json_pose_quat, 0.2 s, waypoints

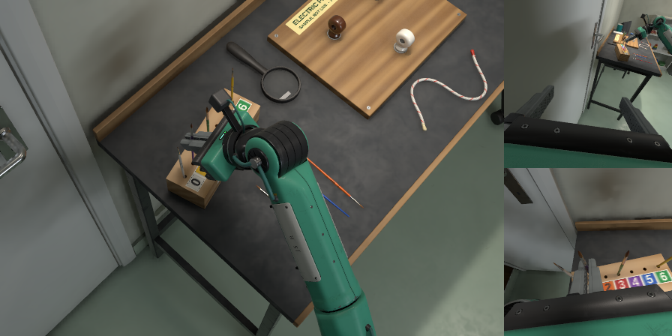R 392 -641 149, 73 15 -67, 20 -98 0, 4. L 471 102 254, 25 -90 -35, -97 -26 -3, 110. Camera 48 -333 1083, 23 -34 -91, -74 -67 6
{"right": {"position": [0.392, -0.641, 0.149], "rotation": [0.043, -0.909, -0.092, -0.403], "gripper": 0.004}, "left": {"position": [0.471, 0.102, 0.254], "rotation": [0.338, 0.647, -0.507, 0.458], "gripper": 0.110}}

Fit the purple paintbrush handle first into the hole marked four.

{"right": {"position": [0.389, -0.643, 0.180], "rotation": [0.043, -0.909, -0.093, -0.403], "gripper": 0.000}, "left": {"rotation": [0.338, 0.647, -0.507, 0.459]}}
